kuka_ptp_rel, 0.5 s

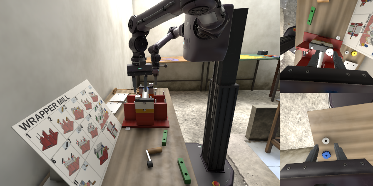R joints 92 81 -122 125 -65 -17 -48, 307 -325 72, 0 0 -100, 4 100 0, 46. L joints 119 63 -122 122 -78 8 65, 396 271 210, 0 0 -100, 99 15 0, 40. Torso joints 745. Base. Camera 338 960 440, 8 -94 -34, -100 -7 -4

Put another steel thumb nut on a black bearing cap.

R: PTP_REL {A1 -1.36, A2 -0.37, A3 -0.80, A4 -1.29, A5 2.19, A6 -0.64, A7 -2.25}
L: PTP_REL {A1 -1.33, A2 0.84, A3 2.05, A4 0.50, A5 -1.28, A6 -0.47, A7 18.71}
